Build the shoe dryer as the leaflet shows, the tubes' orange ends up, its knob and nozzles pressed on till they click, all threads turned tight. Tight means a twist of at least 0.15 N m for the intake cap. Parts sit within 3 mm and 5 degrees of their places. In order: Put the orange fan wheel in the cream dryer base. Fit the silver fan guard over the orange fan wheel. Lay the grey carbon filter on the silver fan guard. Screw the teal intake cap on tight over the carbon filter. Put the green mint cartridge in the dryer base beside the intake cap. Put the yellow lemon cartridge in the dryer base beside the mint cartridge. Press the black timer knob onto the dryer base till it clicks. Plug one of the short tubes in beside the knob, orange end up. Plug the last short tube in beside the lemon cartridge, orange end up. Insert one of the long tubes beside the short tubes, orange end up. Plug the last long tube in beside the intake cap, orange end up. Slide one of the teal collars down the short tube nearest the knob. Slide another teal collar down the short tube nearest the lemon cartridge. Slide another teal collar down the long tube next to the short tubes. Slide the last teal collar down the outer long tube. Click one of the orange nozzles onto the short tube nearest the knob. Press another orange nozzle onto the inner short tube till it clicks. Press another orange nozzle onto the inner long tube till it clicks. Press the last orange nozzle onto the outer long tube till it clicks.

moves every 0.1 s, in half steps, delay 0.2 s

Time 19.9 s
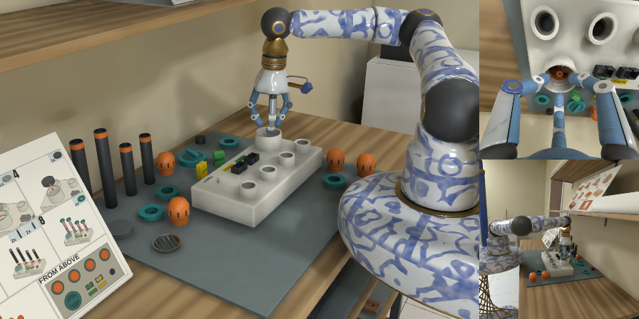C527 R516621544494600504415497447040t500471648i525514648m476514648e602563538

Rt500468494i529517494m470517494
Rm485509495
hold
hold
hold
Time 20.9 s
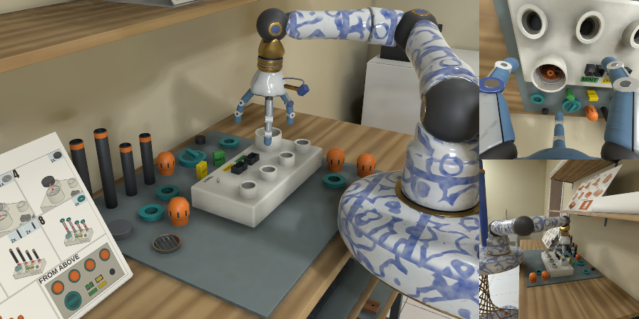C527 R513621539494600505415498447134t500427647i566538647m434538647e599563538

R458500436t500504500i490494500m509495500e450492498
R450500422t500504500i490495500m509495500e436496496
R440502407500498500500t500505500i490495500m509495500e423494492
R435504401500494500500t500507500i490495500m509495500e412492485
R434508399499490498500t500508500i490494500m510495500e408498480
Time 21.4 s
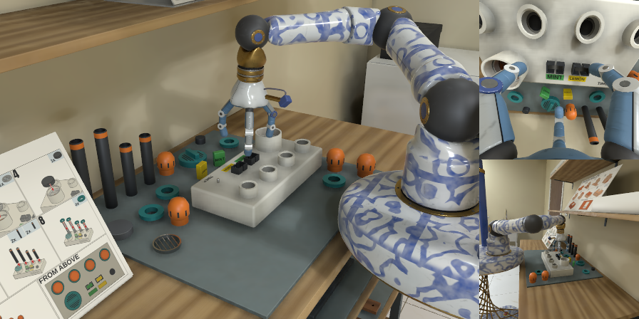C527 R501621520494600505415498447104t500437647i550529647m448530647e585561538

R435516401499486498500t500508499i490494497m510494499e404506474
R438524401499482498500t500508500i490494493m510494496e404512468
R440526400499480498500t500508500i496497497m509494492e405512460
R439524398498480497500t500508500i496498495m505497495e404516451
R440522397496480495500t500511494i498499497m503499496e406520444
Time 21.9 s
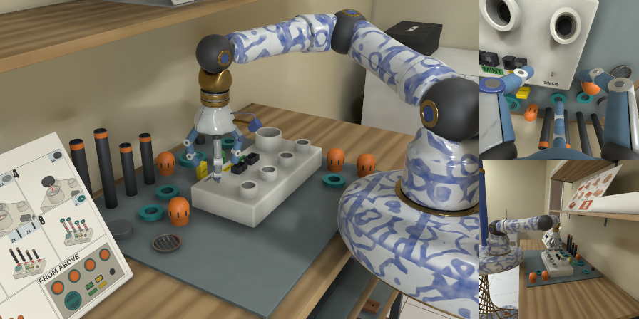C527 R483625492496600504423500437073t500449646i535520642m463521645e559561531

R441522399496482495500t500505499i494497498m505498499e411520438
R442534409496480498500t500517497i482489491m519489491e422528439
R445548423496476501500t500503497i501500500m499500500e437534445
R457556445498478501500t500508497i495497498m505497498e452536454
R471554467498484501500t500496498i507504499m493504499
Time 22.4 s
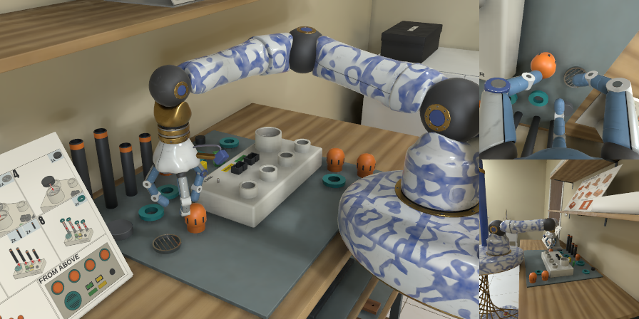C527 R467634464500600501437501423042t500465644i523513636m477513636e533567515

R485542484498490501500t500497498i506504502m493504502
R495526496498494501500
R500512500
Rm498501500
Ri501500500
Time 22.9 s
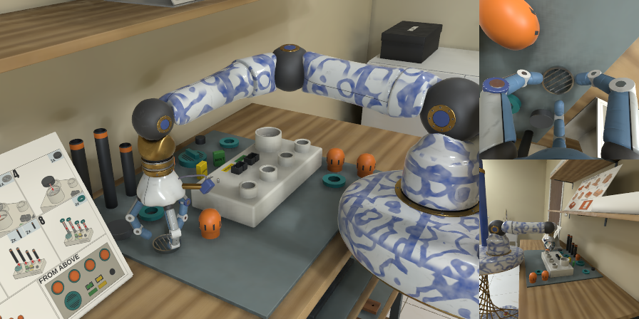C527 R461645457501600500446500416057t500463639i531518639m468518639e525574507

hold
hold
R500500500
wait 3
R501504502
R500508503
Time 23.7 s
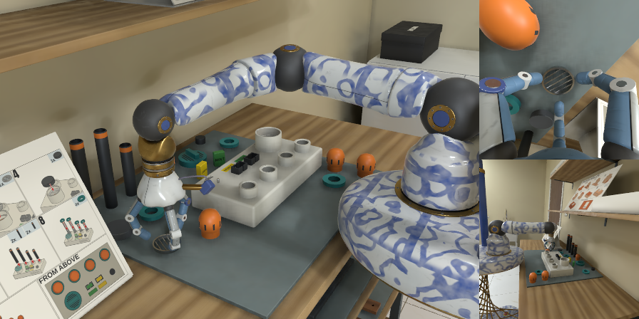C527 R461645457500600500446500416059t500463639i532519639m467519639e525574507

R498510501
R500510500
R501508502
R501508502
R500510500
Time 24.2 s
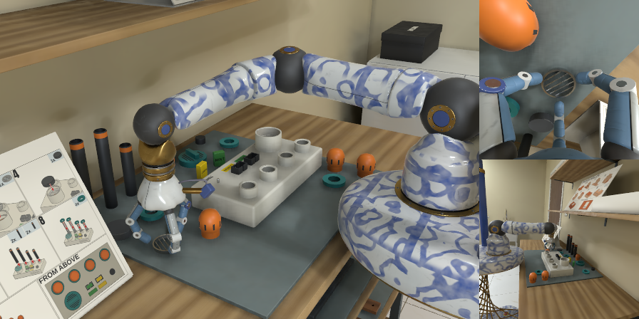C527 R461647458500600500446500416059t500463639i532519639m467519639e525575507

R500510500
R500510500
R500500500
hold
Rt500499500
